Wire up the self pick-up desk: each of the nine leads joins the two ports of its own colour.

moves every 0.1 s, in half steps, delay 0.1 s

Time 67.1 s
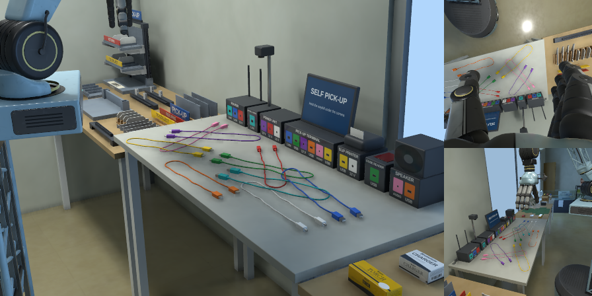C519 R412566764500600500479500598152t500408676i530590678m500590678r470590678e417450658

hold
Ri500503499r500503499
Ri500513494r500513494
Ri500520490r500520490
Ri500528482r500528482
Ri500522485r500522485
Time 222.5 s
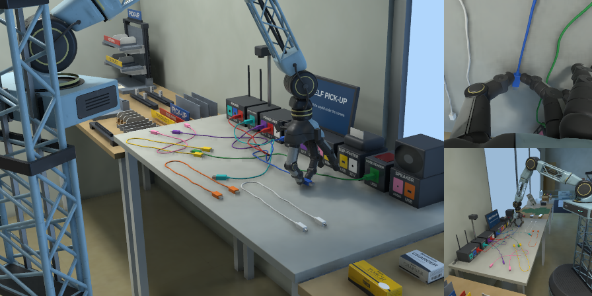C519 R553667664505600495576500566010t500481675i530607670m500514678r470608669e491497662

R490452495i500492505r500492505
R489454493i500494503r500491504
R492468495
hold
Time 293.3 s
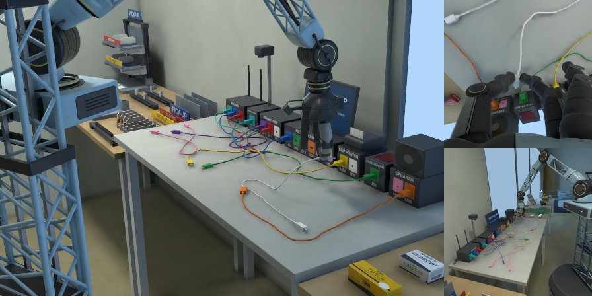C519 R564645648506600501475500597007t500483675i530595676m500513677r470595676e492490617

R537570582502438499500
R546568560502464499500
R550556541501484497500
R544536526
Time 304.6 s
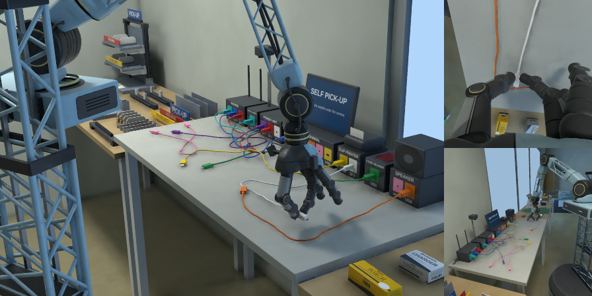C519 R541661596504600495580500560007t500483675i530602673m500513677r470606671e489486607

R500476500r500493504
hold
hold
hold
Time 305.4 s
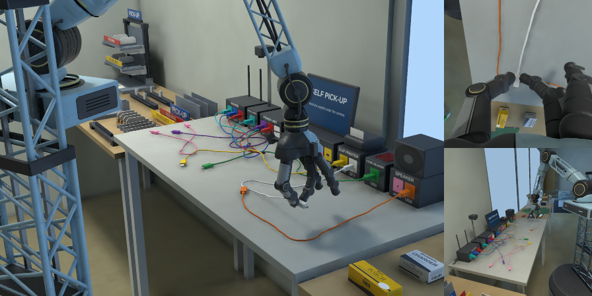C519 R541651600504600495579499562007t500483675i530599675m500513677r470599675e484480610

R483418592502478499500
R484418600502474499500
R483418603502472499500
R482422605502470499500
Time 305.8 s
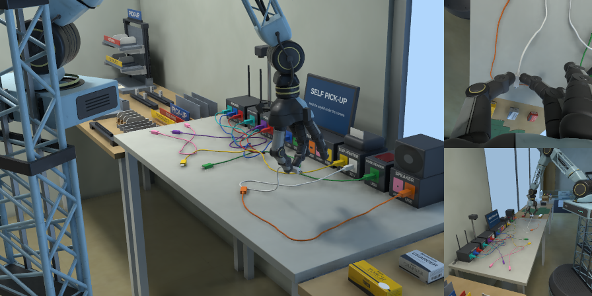C519 R538635619506600497567498574007t500483675i530599675m500513677r470599675e473467619

R481428610504466499500
R482438611504464499500
R482448618504464499500
R480460625504462499500
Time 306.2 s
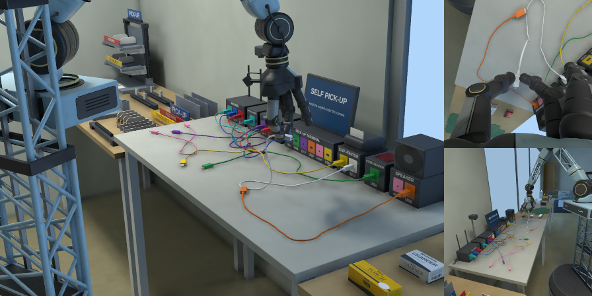C519 R534622642508600500547496588007t500483675i530599675m500513677r470599675e463458625

R481472627504460499500
R479484627504460499500
R479494627504460500500
R478500630506460500500
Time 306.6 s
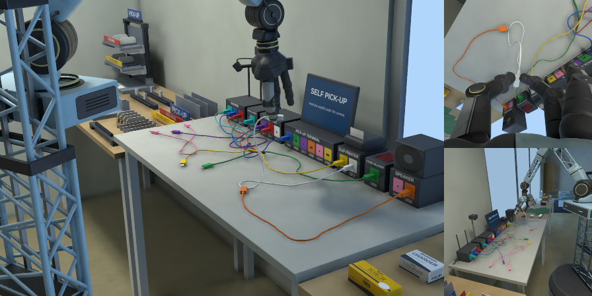C519 R530618668508600505520494598007t500483675i530599675m500513677r470599675e461457633

R480502629506460500500
R479508627506460498500
R479516627504460500500
R480530625504460500500
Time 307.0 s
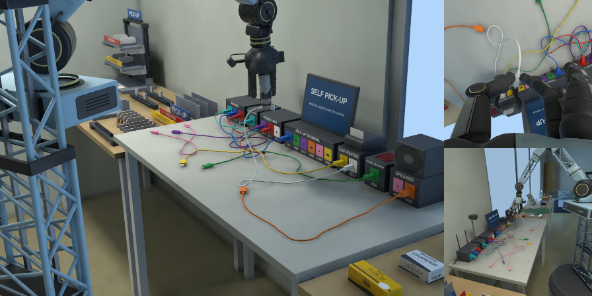C519 R526619695507599510492491599007t500483675i530599675m500513677r470599675e465461641

R482540622504462500500
R480554618506464500500
R481562614506464500500e554564546
R483570609504466500500
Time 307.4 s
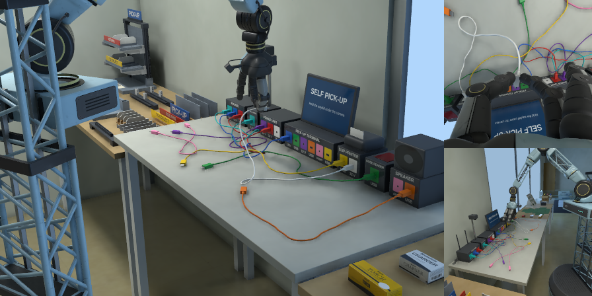C519 R522629719503599514466488593007t500483675i530599675m500513677r470599675e475472651

R486574606504468500500
R486578606504472500500
R491580602504474500500
R502584591504478500500
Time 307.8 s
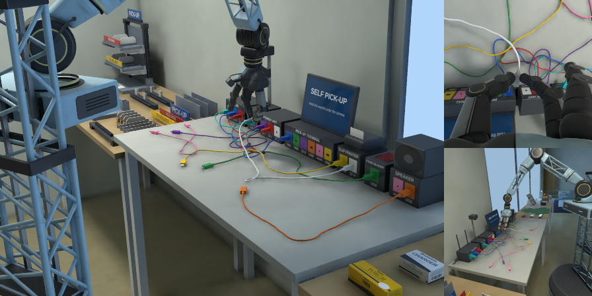C519 R520645740499599516448486584007t500483675i530599675m500513677r470599675e484489664

R516584577504482499500
R532572556502490499500
R544556537502496499500
R544532522
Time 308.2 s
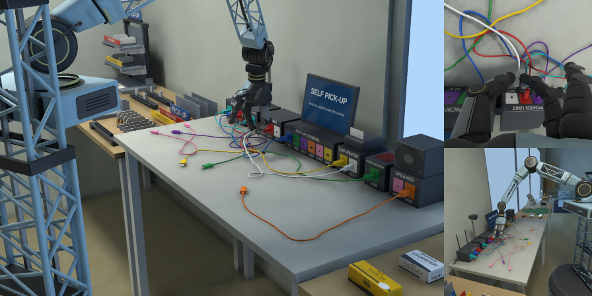C519 R525660753496599516440485579007t500483675i530599675m500513677r470599675e491506672

R535514515
R521502509
hold
hold
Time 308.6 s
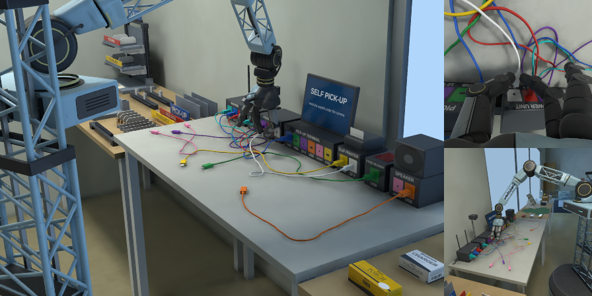C519 R530662755497599517441484579007t500483675i530599675m500513677r470599675e493511673

hold
R506500504
R514502510
R519502512
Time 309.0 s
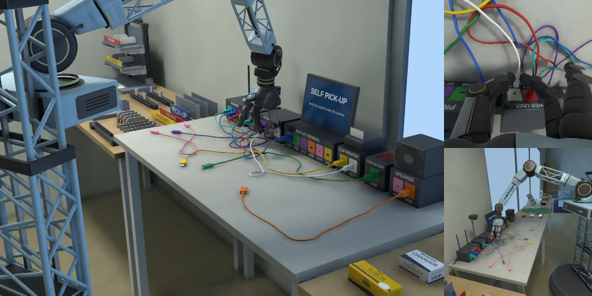C519 R531662756497598517441485579007t500483675i530599675m500513677r470599675e493512673

R519502510
R514500508
R511500507
R511498507
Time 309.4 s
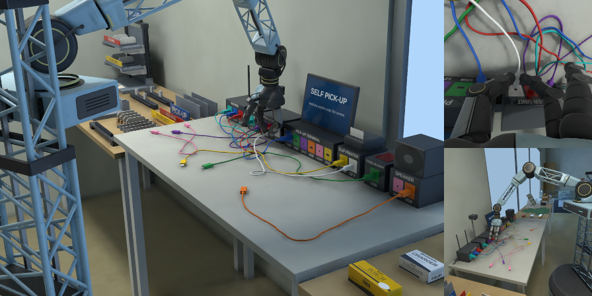C519 R534662758497598517441484579007t500483675i530599675m500513677r470599675e494514674

R511498507
R508500504
hold
hold
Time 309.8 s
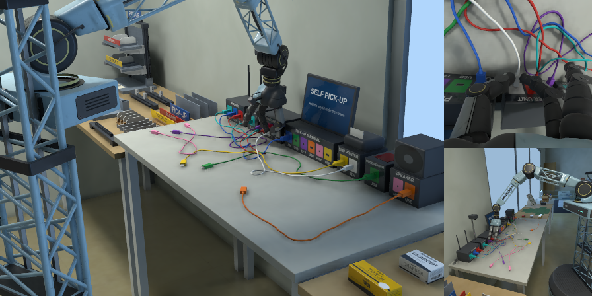C519 R535662758497599517440484579007t500483675i530599675m500513677r470599675e494515674

hold
R503500503t500524489i500501499m500465480
R507500506t500529485m500458473
R509500507t500530484i500500499m500457472r500499500
R509500507i500498501
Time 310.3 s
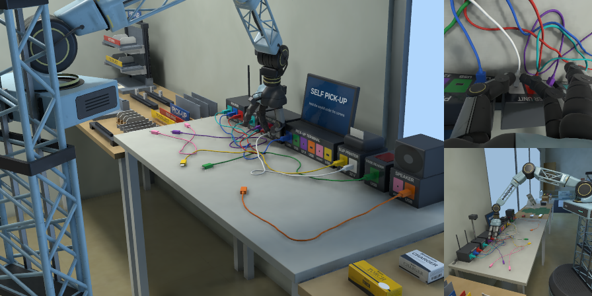C519 R536662759497599517441485579006t500484675i530599674m500513677r470598675e495516674

R512500508501500497500i500496502r500498500
R514500510i500496502r500497501
R517500511
R514500510
